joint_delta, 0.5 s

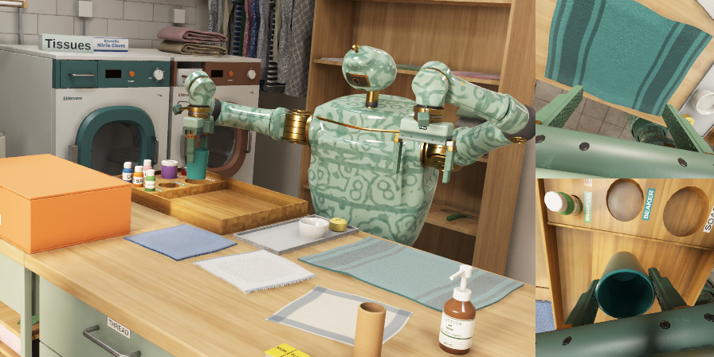R joints 110 83 -74 115 -134 141 -120, 407 -420 138, 1 1 -100, -99 -16 -1, 64. L joints 138 49 -101 89 162 -134 89, 516 297 234, 1 1 -100, -4 -100 -1, 110. Torso joints 228. Base. Camera 2022 754 545, -85 -48 -22, -51 86 8

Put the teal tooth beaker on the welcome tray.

R491554494401444511464497 B500500500
